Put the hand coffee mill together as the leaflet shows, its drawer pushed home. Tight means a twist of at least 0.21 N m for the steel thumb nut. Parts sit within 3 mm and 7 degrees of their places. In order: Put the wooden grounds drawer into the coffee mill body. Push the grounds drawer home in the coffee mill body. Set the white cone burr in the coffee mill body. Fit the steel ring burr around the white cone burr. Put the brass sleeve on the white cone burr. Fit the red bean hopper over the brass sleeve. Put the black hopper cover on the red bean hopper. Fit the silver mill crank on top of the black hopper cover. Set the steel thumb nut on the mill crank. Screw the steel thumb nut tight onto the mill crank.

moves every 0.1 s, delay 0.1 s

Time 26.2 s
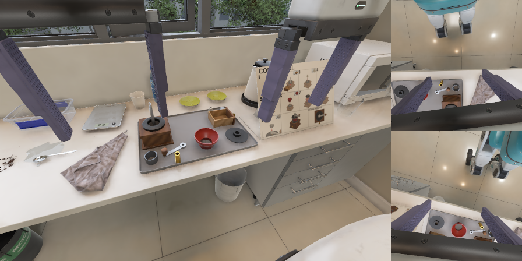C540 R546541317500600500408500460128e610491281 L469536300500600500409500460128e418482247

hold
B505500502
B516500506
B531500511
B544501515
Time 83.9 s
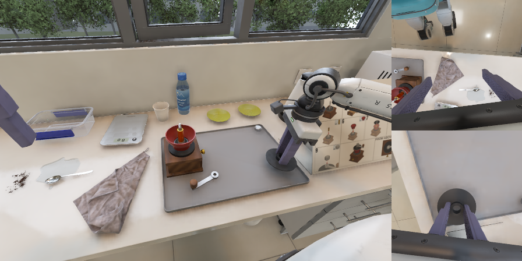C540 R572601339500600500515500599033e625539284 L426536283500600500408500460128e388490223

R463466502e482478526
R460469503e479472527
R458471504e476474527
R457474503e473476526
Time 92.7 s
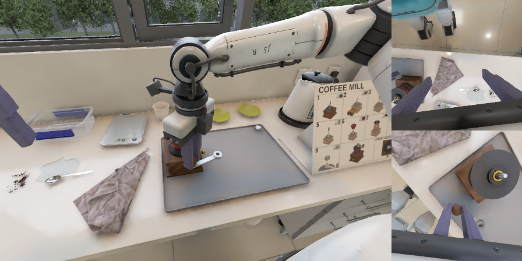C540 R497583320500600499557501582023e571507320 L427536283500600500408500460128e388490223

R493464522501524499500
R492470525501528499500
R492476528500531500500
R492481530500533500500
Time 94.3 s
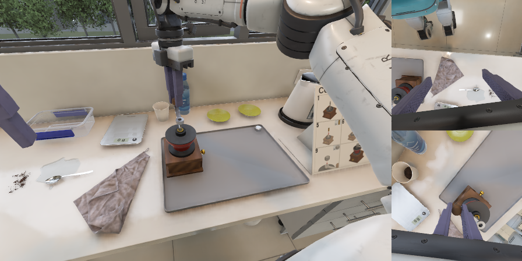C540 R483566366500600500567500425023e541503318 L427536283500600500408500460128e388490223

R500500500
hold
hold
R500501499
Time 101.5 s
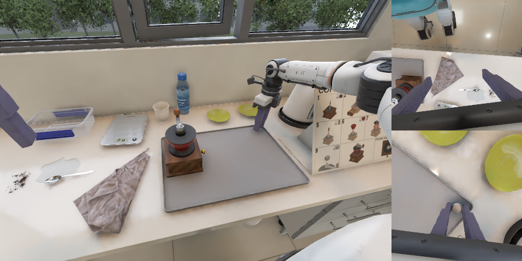C540 R572612390500600500575500566029e591530319 L427536283500600500408500460128e388490223

hold
hold
hold
hold
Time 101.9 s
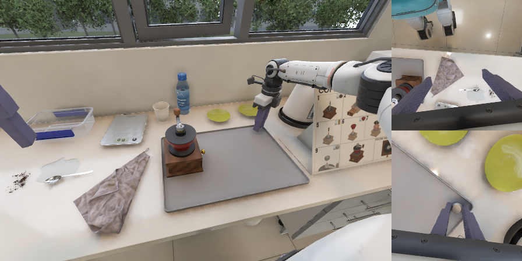C540 R572612390500600500575500566029e591530319 L427536283500600500408500460128e388490223

R498490499500499500500
R493479497500498500500
R482471490500495500500
R471469484500492500500
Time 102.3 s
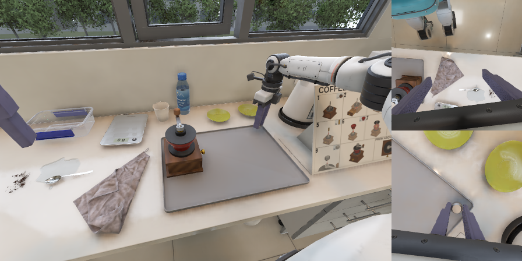C540 R570606389500600500574500567029e591528318 L427536283500600500408500460128e388490223

R464469481500490500500e502482495
R462471480499490500500e497482497
R461473479499490501500e494483499
R460474479499489501500
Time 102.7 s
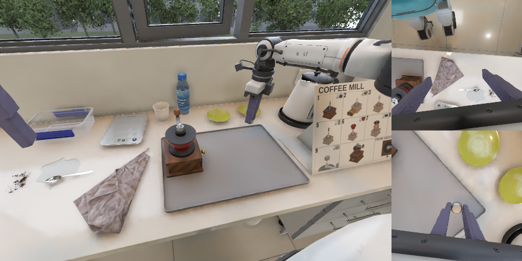C540 R554593381500600500563499577029e592521316 L427536283500600500408500460128e388490223

R460475478499489500500
R459476478500489500500
R459476478500489500500
R458477478499489500500
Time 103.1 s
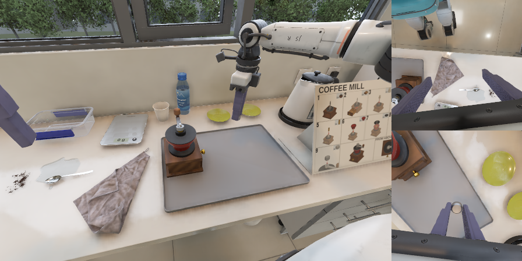C540 R536582372500600501549499587029e589514316 L427536283500600500408500460128e388490223

R458478478499489500500
R458478478500488501500
R458479477500488501500e477485501
R458481477499489500500e473485501
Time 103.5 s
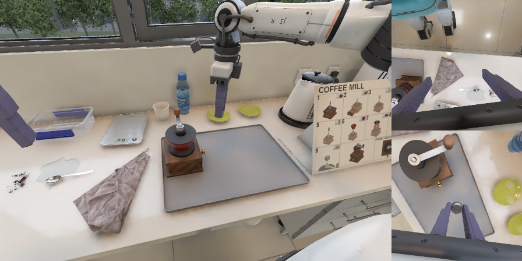C540 R518572362500600500533500594029e580509318 L427536283500600500408500460128e388490223

R457482477500489500500e471487502
R456484477500488500500e470489501
R457488477500488501500e469491500
R459493479500489501500
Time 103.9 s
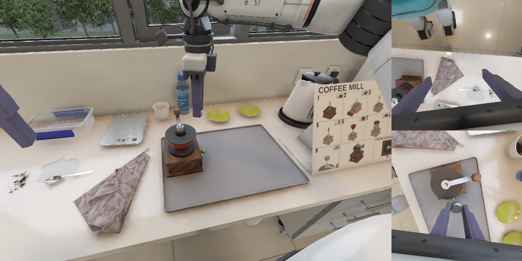C540 R499565352501600500516500599029e567503318 L427536283500600500408500460128e388490223

R470501484500492501500
R482508490499495500500
R492507496
hold
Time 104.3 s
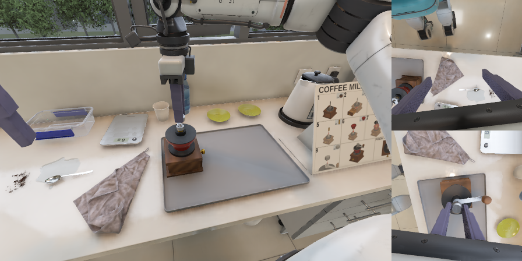C540 R487566346501600500505500600029e557502319 L427536283500600500408500460128e388490223

R500500500
hold
hold
R501501500
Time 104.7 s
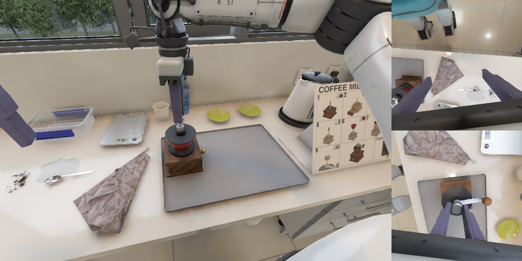C540 R487566346500600500506500600029e557502319 L427536283500600500408500460128e388490223

R501502500
R500504500
R500506500
R500508500
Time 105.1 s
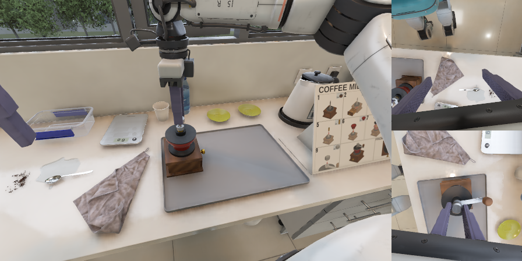C540 R487567346500600500506500600029e557503319 L427536283500600500408500460128e388490223

R500507500
R500504500
R500501500
hold
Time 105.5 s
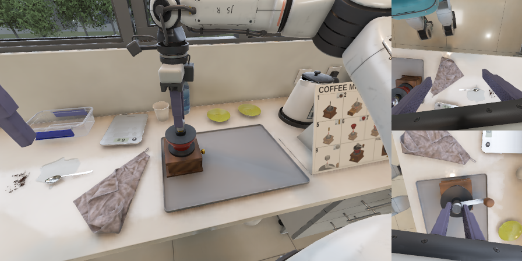C540 R487570346500600500506500600029e557504320 L427536283500600500408500460128e388490223

hold
R500501500500523500500
R500501500500546500500
R500501500501554500500e499489495
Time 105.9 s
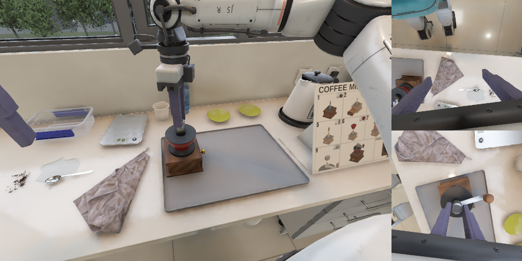C540 R487570346500600500529500596029e557503319 L427536283500600500408500460128e388490223

R500501500501555500500
R500501500500555500500
R500501500500555500500e496489493
R500501500500556500500
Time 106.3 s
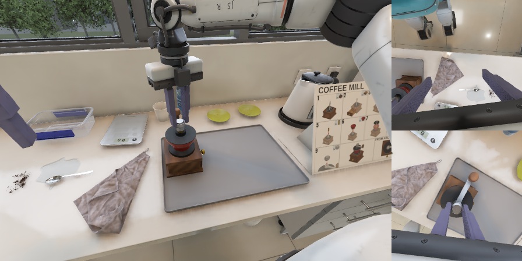C540 R487570346500600500590500544029e557499317 L427536283500600500408500460128e388490223

R500501500500556500500
R500501500500555500500
R500501500500555500500
R500500500500555500500e497496498
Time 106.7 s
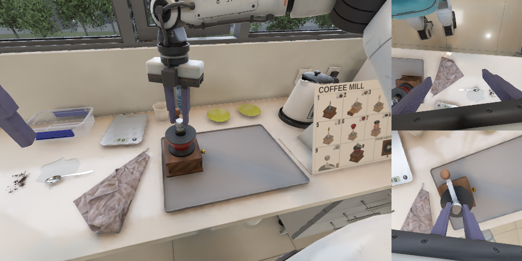C540 R487570346500600500593500462028e555495314 L427536283500600500408500460128e388490223

R500500500500555500500e499500500
R500500500500556500500e499499500
R500501500500552500514
R500501500500532500500
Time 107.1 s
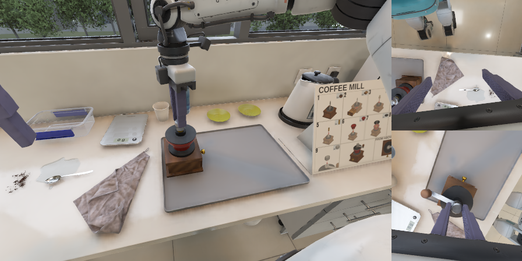C540 R487570346500600500534500406028e555493314 L427536283500600500408500460128e388491223

hold
hold
R500500500500500500500
hold
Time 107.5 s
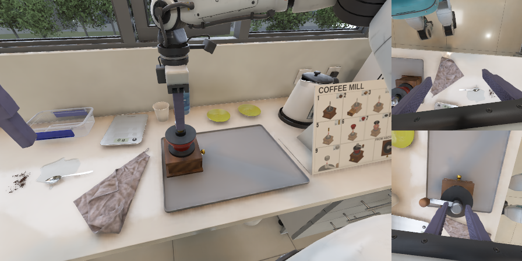C540 R487570346500600500516500401042e554492313 L427536283500600500408500460128e388490223

hold
hold
R500504500
R500508500500496500500
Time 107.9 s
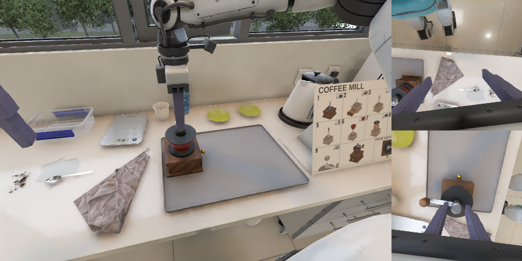C540 R487570346500600500516500401042e554492313 L427536283500600500408500460128e388490223

R501507500500478500500
R500503500500459500500
R500500500500450500500
R500500501500448500500
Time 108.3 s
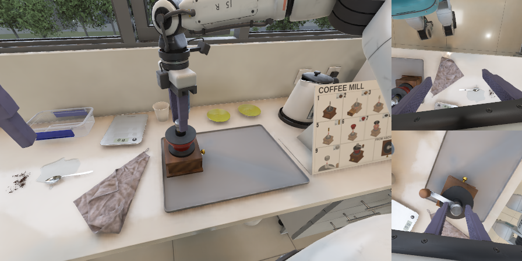C540 R487573346500600500555500416042e555495315 L427536283500600500408500460128e388490223

R500500500500448500500
R500500500500448500500
R500500500500448500500e501507504
R500500500500448500500
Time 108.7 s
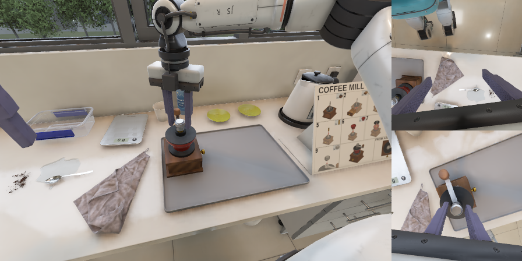C540 R488572346500600500598500480042e557500318 L427536283500600500408500460128e388490223

R499500500500448500500
R500501500500448500500
R500500500500449500500
R500500500500449500500
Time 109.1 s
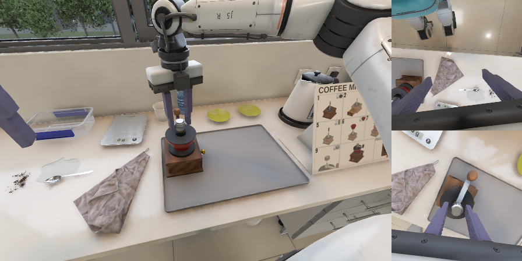C540 R487573346500600500583500555042e558504320 L427536283500600500408500460128e388490223

R500500500500448500500e501506503
R500500500500448500500
R500500500500448500500
R500501500500448500500
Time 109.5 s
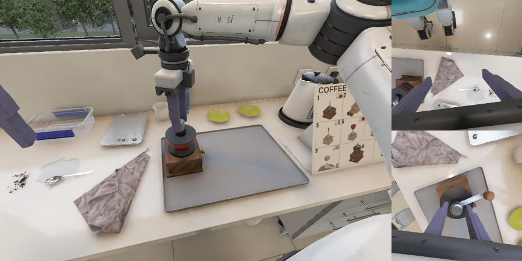C540 R487572346500600500520500598042e558507321 L427536283500600500408500460128e388490223

R500500500500448500500
R500500500499448500500e500506502
R500500500499448500500
R500500500500448500500
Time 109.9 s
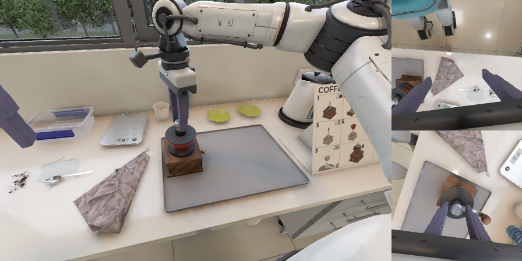C540 R487572346500600500445500583042e559510323 L426536283500600500409500460128e388490223

R500500500500448500500
R500500500500448500500e500504501
R500501500500448500500
R500500500500448500500
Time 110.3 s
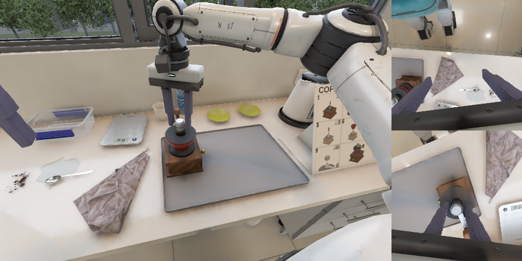C540 R487572346500600500402500520042e559513324 L426536283500600500408500460128e388490223

R500500500500448500500
R500500500500449500500
R500500500500449500500e499502501
R500500500500451500500
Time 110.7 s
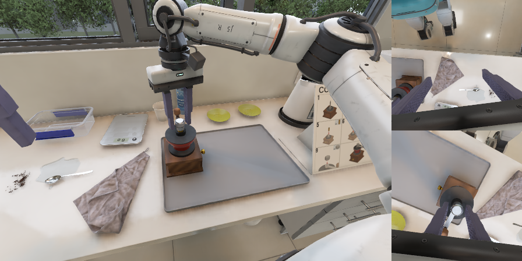C540 R487572346500600500416500445042e559516324 L427536283500600500408500460128e388490223

R500500500500469500500
hold
hold
R500500500500500500460
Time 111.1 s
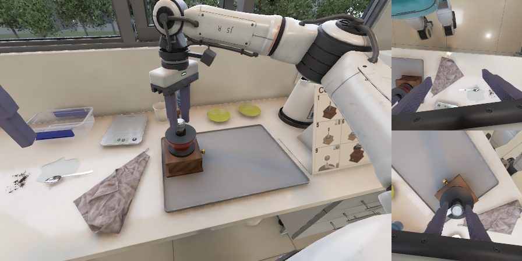C540 R488572346500600500442499418042e559517325 L427536283500600500408500460128e388490223

R500500500500500500460
R500500500500500500460
R500500500500500500467
R500500500
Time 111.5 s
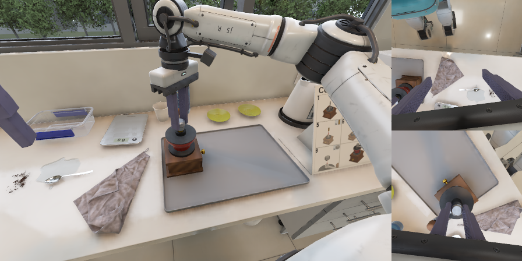C540 R487572346500600500442499418029e559517325 L427536283500600500408500460128e388490223

hold
hold
hold
hold
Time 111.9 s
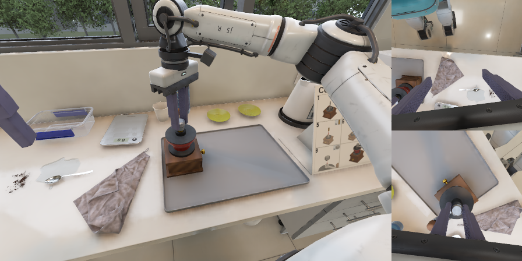C540 R487572346500600499442499418029e559517325 L427536283500600500408500460128e388490223

R500500500500524500500
R500500500500547500500
R500500500500554500500
R500500500500555499500e500492497
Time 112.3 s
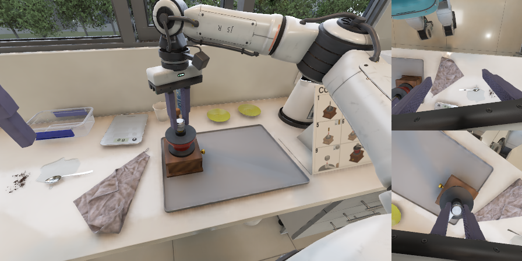C540 R487572346499600500413499451029e559516324 L427536283500600500408500460128e388490223

R500500500500556499500
R500500500500555500500
R500500500500555500500
R500499500500555499500
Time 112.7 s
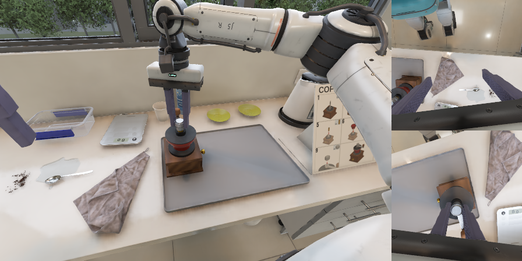C540 R487572346499600500405500532029e559513324 L427536283500600500408500460128e388490223

R500499500500555499500e499489496
R500499500500556500500
R500499500500556500500
R500499500500555500500
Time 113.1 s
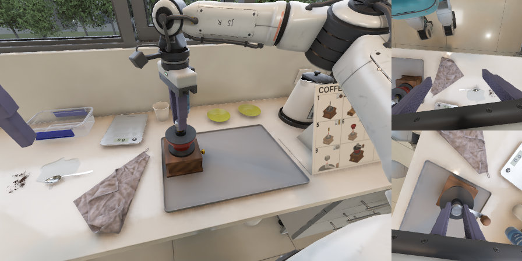C540 R487573346500600500461500592029e559510322 L427536283500600500408500460128e388490223

R500499500500555500500
R500499500500555499500
R500499500500556499500e498489495
R500499500500556500500
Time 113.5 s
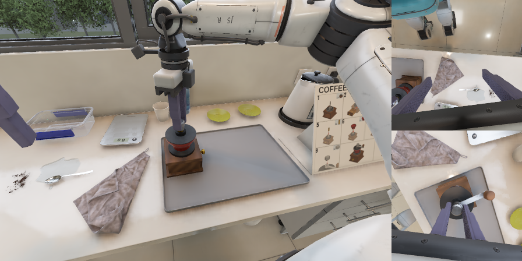C540 R487573346500600500541500591029e558508321 L427536283500600500408500460128e388490223

R500499500500555500500
R500499500500555500500
R500499500500555500500
R500499500500555500500e497488494
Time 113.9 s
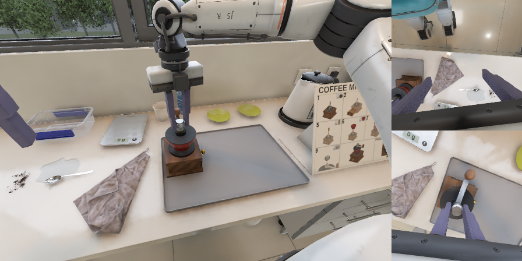C540 R487573346500600500595500530029e558504320 L427536283500600500408500460128e388490223

R500499500500556500500
R500499500500556499500
R500499500500555499500
R500499500500555500500
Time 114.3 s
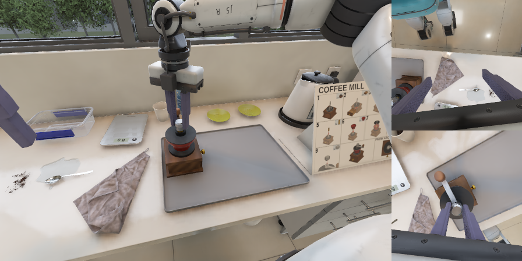C540 R487573346500600499586500449029e557499317 L427536283500600500408500460128e388490223

R500499500500555500500
R500499500500555499500e493486491
R500499500500556499500
R500499500500552499513
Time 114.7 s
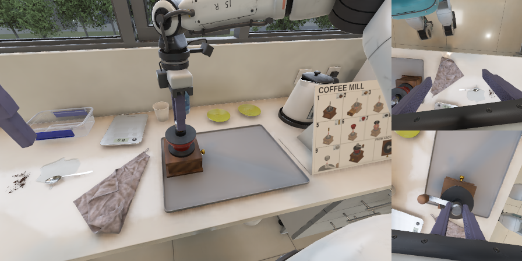C540 R487573346500600500521500402029e555495314 L427536283500600500408500460128e388491223

R500499500500532500500
R500499500500511500500
hold
hold
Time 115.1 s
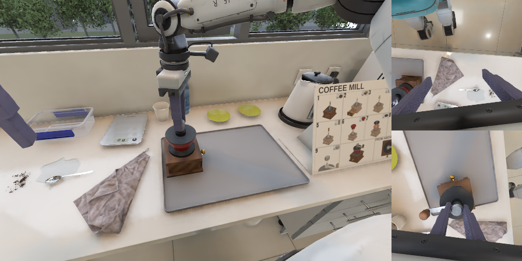C540 R487573346500600500481500402041e553492312 L427536283500600500408500460128e388491223

hold
hold
hold
R500500500500477500500
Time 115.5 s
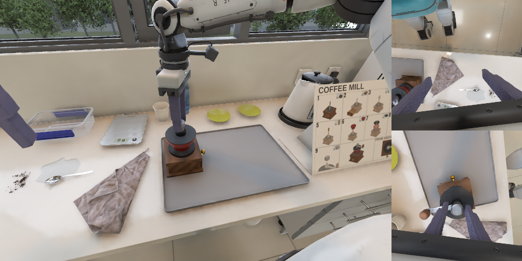C540 R487573346500600500482500402042e553492312 L427536283500600500408500460128e388491223

R500500500500454500500
R501500501500446500500
R501500500500445500500
R500500500500445500500
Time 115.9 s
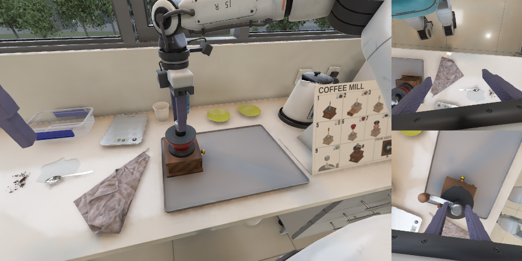C540 R487573346500600500545500411042e555495315 L427536283500600500408500460128e388491223

R500500500500445500500
R500500500500445500500e502508504
R500500500500445500500
R500500500500445500500
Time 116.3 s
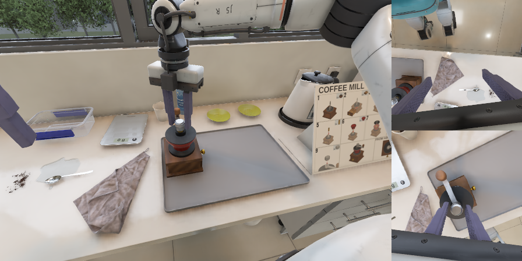C540 R487572346500600500596500473042e557499317 L426536283500600500409500460128e388490223

R500500501500445500500
R500501500500445500500
R500500500500445501500e502507504
R500500500500445500500
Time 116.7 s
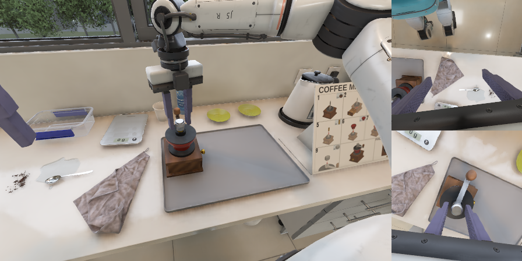C540 R487572346500600500585500553042e558504320 L427536283500600500408500460128e388490223

R500500500500445500500
R500501500500445500500
R500500500500445500500
R500500500499445500500e500505502
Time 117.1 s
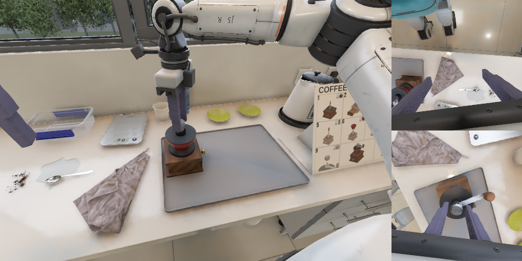C540 R488572346500600500518500598042e559508321 L427536283500600500408500460128e388490223

R500500500499445500500
R500500500500445500500
R500500500500445500500
R500500500500445500500
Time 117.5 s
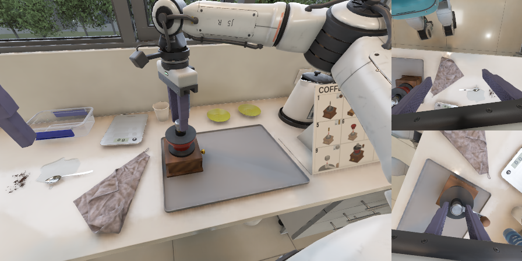C540 R487572346500600500439500579042e559511323 L427536283500600500408500460128e388490223

R500500500500445500500
R500501500500445500500e500503501
R500500500500445500500
R500499500500445500500
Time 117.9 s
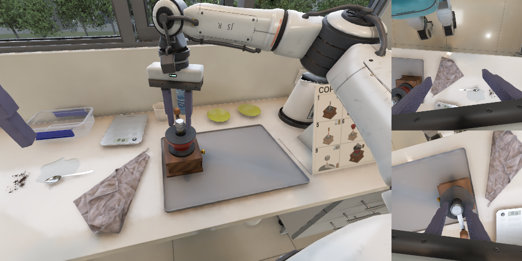C540 R487572346500600500400500508042e559514324 L427536283500600500408500460128e388490223

R500500500500445500500
R500501500500445500500
R500500500500448500500
R500500500500468500500
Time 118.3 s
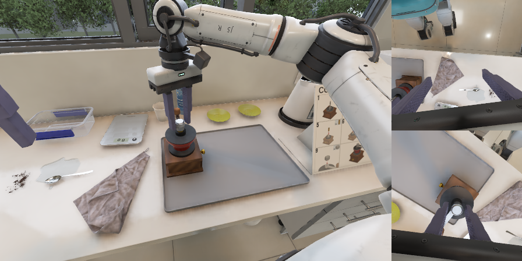C540 R488572346500600500426499432042e559516325 L427536283500600500408500460128e388490223

R500500500500489500500
hold
R500500500500500500460
R500500500500500500460
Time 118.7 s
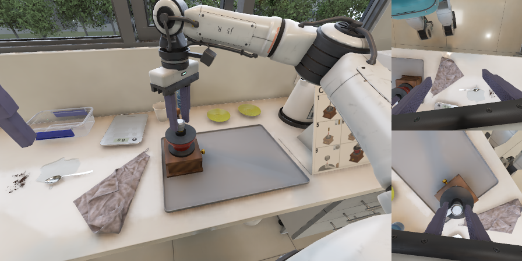C540 R487572346500600500441499420042e559518325 L427536283500600500408500460128e388490223

R500500500500500500460
R500500500500500500463
R500500500
hold
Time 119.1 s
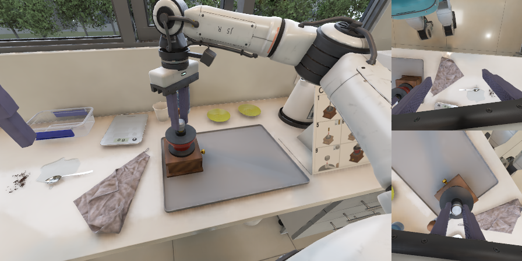C540 R487572346499600499441499419029e559518325 L427536283500600500408500460128e388490223

R500500500500504499500
R500500500500524499500e500494498
R500500500501544500500
R500500500501553500500
